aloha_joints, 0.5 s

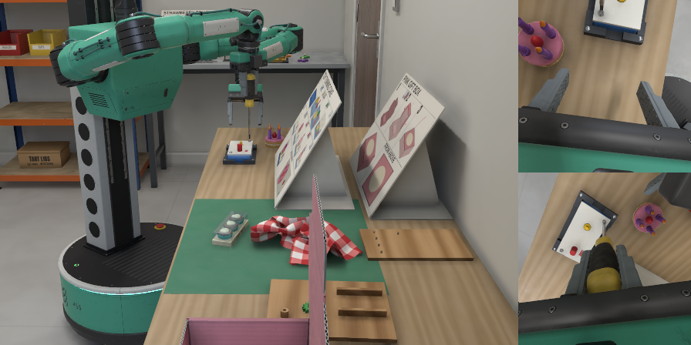R joints 107 11 -91 93 107 -92 -87, 525 58 189, 0 -1 -100, 19 98 -1, 29. L joints 93 56 -97 137 73 -60 32, 452 126 68, 29 -40 -87, -81 -59 0, 85. Torso joints 467. Base. Camera 1686 -1381 582, -58 74 -34, 79 61 -1
[1.625, 0.975, -1.689, 2.391, 1.269, -1.042, 0.561, 0.77, 1.874, 0.188, -1.593, 1.616, 1.864, -1.599, -1.518, 0.26, 0.467, 0.000, 0.000, 0.000]

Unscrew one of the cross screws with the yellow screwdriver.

[1.622, 0.975, -1.691, 2.391, 1.263, -1.040, 0.562, 0.77, 1.949, 0.182, -1.686, 1.611, 1.934, -1.522, -0.527, 0.01, 0.469, 0.000, 0.000, 0.000]
